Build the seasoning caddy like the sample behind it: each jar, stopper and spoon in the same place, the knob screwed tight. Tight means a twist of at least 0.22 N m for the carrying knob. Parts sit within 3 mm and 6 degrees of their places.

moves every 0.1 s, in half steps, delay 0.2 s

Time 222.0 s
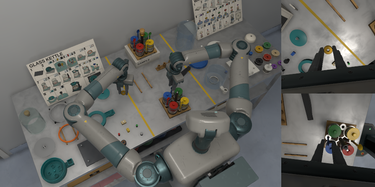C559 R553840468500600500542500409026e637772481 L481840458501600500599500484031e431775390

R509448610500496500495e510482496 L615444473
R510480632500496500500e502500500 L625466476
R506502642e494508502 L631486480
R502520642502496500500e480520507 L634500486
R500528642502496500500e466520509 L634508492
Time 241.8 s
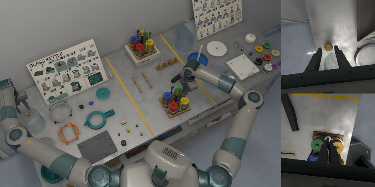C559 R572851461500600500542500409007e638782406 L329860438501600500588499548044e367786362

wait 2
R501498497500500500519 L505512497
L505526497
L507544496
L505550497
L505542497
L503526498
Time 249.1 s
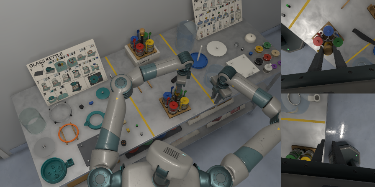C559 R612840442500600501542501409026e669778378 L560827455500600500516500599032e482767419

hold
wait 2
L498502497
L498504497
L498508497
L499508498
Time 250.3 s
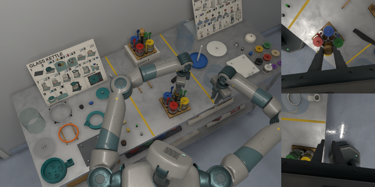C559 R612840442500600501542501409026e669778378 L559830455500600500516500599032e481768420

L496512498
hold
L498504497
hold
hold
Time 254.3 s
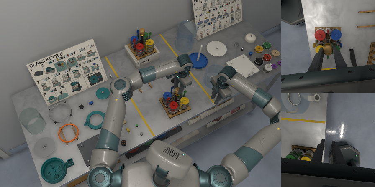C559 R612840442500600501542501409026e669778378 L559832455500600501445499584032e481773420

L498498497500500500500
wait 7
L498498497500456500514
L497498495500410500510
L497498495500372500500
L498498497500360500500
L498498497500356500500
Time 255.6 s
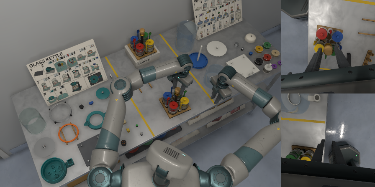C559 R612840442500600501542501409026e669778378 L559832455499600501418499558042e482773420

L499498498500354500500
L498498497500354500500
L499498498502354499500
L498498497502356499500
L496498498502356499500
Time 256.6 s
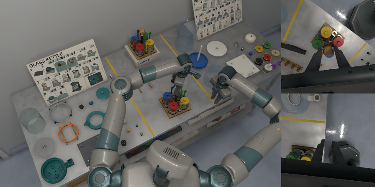C559 R612840442500600501542501409026e669778378 L559832454500600499497499400042e482772420

L496498498500356500500
L496498498500354500500
L498498497500354500500
L499498498502354499500
L499498498502356499500
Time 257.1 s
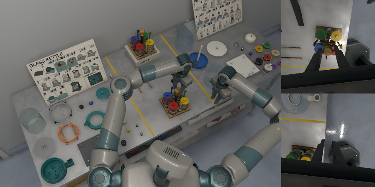C559 R612840442500600501542501409026e669778378 L559832454500600499578499437042e481770420

L497498499501356502500
L496498498500356500500
L498498497500356500500
L498498497500354500500
L498496497500354500500e506500499
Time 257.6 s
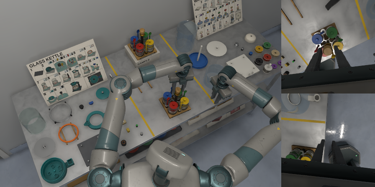C559 R612840442500600501542501409026e669778378 L559832455501600500594499534042e481769420

L498496497500354500500
L499498498500356500500
L497498499500364500500
L497498499500402500500
L496498498500444500500
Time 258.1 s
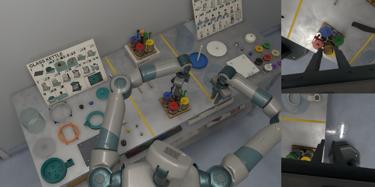C559 R612840442500600501542501409026e669778378 L559832455500600500520500598042e481768420

L498498497
L498498497500494500485
hold
hold
hold
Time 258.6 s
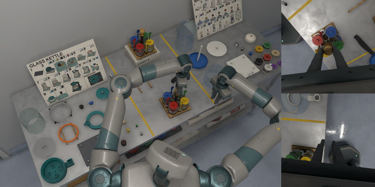C559 R612840442500600501542501409026e669778378 L559832455500600500495500600033e481767419

L498498497500508500500
L498498497500546500500
L498498497500592500500
L498498497500626500500
L498498497500640500500
L498498497500644500500
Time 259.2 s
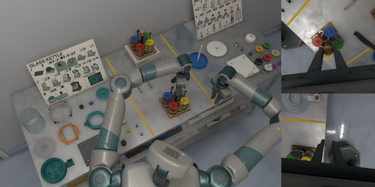C559 R612840442500600501542501409026e669778378 L559832455500600500525499597033e481768420

L498498497500644500500
L498498497500644500500
L498498497500646500500
L498498497500646500500
L500498496500646500500
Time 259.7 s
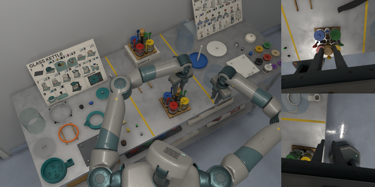C559 R612840442500600501542501409026e669778378 L559832455500600500595500530033e481770420

L501498497500646500500
L501498497500646500500
L501498497500646500500
L501498497500644500500
L501498497500644500500
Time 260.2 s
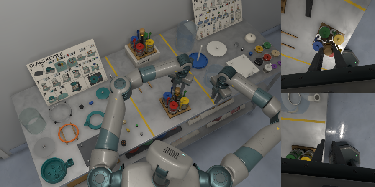C559 R612840442500600501542501409026e669778378 L559832455500600500575500434033e481771420

L500498496500646500500
L500498496500646500500
L501498495500646500500
L501498495500646500500
L501498495500646500500
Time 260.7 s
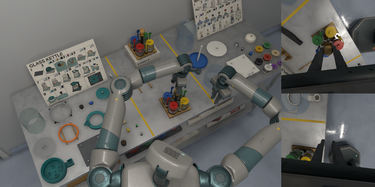C559 R612840442500600501542501409026e669778378 L559832455499600500472500404033e481772420

L501498495498646501500
L501498495498646501500
L501498495498646501500
L501498495498646501500
L500498493498646501500
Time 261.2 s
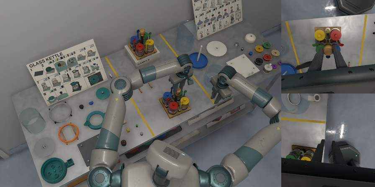C559 R612840442500600501542501409026e669778378 L559832455499600501403499475033e482772420

L499498494498646501500
L499498494498646501500
L499498494500638500500
L499498494500600500500
hold
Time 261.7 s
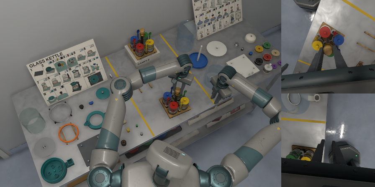C559 R612840442500600501542501409026e669778378 L559832455500600501428499569033e481773420

hold
hold
hold
hold
L498498497
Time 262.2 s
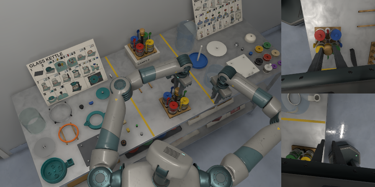C559 R612840442500600501542501409026e669778378 L559832455500600501447499585033e481773420

hold
hold
hold
L498498497500500500500
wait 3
L498498497500454500514
L497498495500408500510
L497498495500372500500
L498496497500360500500
L499498498500356500500
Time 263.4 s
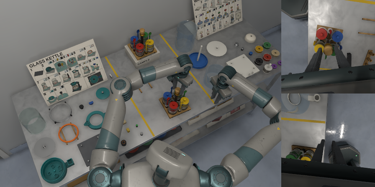C559 R612840442500600501542501409026e669778378 L559832455500600501419499558043e481773420

L499498498500354500500
L498498497500354500500
L498498497500356500500
L498498497502356499500
L498498497502356499500
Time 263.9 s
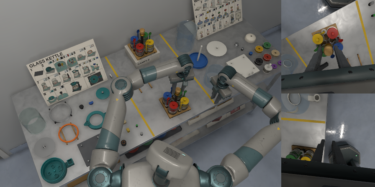C559 R612840442500600501542501409026e669778378 L559832454499600500408499461043e482772420

L496498498502354499500
L496498498499354498500
L496498498499354498500
L499498498500354500500
L499496498500356500500
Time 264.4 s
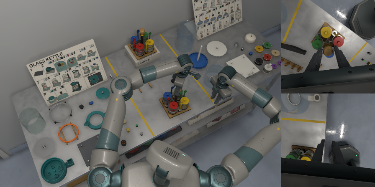C559 R612840442500600501542501409026e669778378 L559832454500600499496499400043e481771420

L499496498500356500500
L499496498502356499500
L498498497502354499500
L498498497500354500500
L496498498500354500500
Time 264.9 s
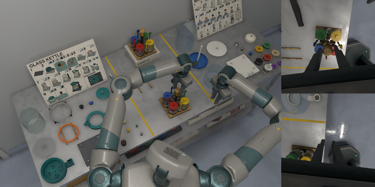C559 R612840442500600501542501409026e669778378 L559832454500600500584499445043e481770420

L497498499500356500500
L499498498500356500500
L498498497500354500500
L498498497500354500500
L496498498500354500500
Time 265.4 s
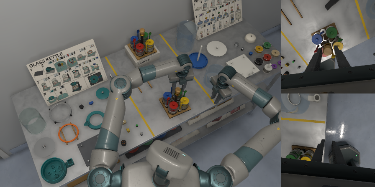C559 R612840442500600501542501409026e669778378 L559832455501600500594499534043e481768420

L497498499500356500500
L497498499500356500500
L498498497500362500500
L498498497500400500500
L498496497500444500500
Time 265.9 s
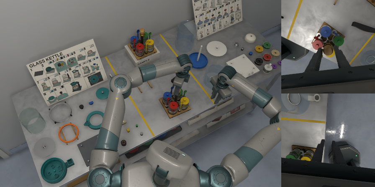C559 R612840442500600501542501409026e669778378 L559832455500600500520500598043e481766419

hold
L497498499500496500485
L498498497500500500500
hold
hold
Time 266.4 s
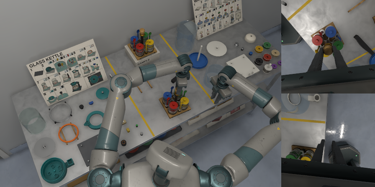C559 R612840442500600501542501409026e669778378 L559832455500600501496499600032e481765419

L498498497500508500500
L498498497500546500500
L498498497500590500500
L498498497500626500500
L498498497500640500500
L498498497500644500500
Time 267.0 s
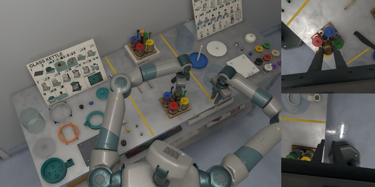C559 R612840442500600501542501409026e669778378 L559832455500600500525499597032e481766419

L498498497500644500500
L498498497500646500500
L498498497500646500500
L498498497500646500500
L498498497500644500500
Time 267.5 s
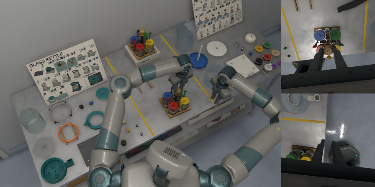C559 R612840442500600501542501409026e669778378 L559832455500600500596500530032e481768420

L501498497500644500500
L501498497500646500500
L501498497500646500500
L501498497500646500500
L501498497500646500500
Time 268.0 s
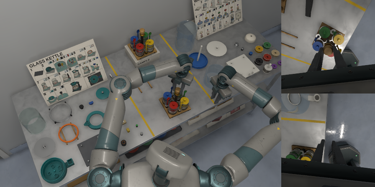C559 R612840442500600501542501409026e669778378 L559832455500600500575500434032e481770420

L501498497500646500500
L500498496500646500500
L501498495500646500500
L501498495500646500500
L501498495500646500500
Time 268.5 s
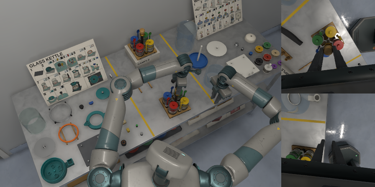C559 R612840442500600501542501409026e669778378 L559832455499600500472500404032e481771420

L501498495498646501500
L501498495498646501500
L501498495498646501500
L500498493498646501500
L499498494498646501500
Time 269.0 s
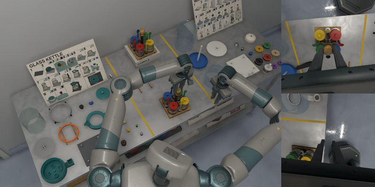C559 R612840442500600501542501409026e669778378 L559832455499600501403499475032e482772420

L499498494498646501500
L499498494498644501500
L499498494498638501500
L499498494500600500500
L499498494500556500500
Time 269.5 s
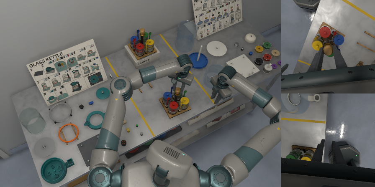C559 R612840442500600501542501409026e669778378 L559832455500600501428499569032e481773420

hold
hold
hold
hold
L498498497
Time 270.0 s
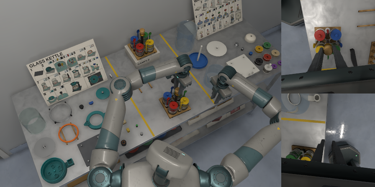C559 R612840442500600501542501409026e669778378 L559832455500600501447499585032e481773420

hold
hold
hold
L498498497500500500500
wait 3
L498498497500454500514
L497498495500408500511
L497498495500370500500
L498498497500358500500
L499498498500356500500
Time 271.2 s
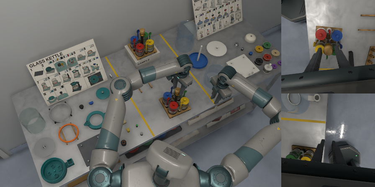C559 R612840442500600501542501409026e669778378 L559832454500600501419499558043e481773420

L499498498500356500500
L498498497500356500500
L496498498500354500500
L496498498500354500500
L496498498500354500500
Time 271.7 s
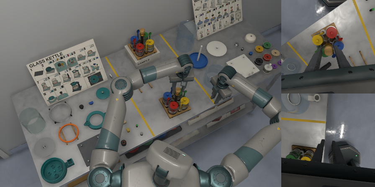C559 R612840442500600501542501409026e669778378 L559832454499600500404499471043e482772420

L498498497502354499500
L498498497502354499500
L499498498502354499500
L499498498500356500500
L499498498500356500500
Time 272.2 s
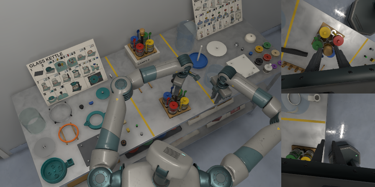C559 R612840442500600501542501409026e669778378 L559832454499600500476499403043e482771420

L498498497500356500500
L498496497502354499500
L496496498502354499500
L497496499502354499500
L499498498500354500500
